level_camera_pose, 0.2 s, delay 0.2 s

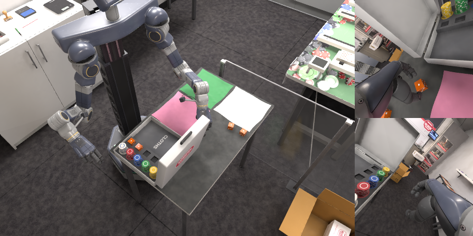R -394 1103 600, 20 97 -16, 73 -26 -63, 45, tips 15 16 125, 24 77 126, 7 77 126, -10 40 66, -21 39 59. L 101 1231 845, 0 100 0, -13 0 99, 47, tips 15 -16 125, 24 -78 126, 6 -78 125, -10 -40 66, -21 -39 60. Base. Camera 1284, -2 80 60, 100 2 0
R402776400520597484573474437045t500500500i500500500m500500500r500500500l500500500 L525808461500600500487500599047t500500500i500500500m500500500r500500500l500500500 B500500500

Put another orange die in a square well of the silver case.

R402776400520597484573474437046 L525813461500600500487500599046m500500499l501500500
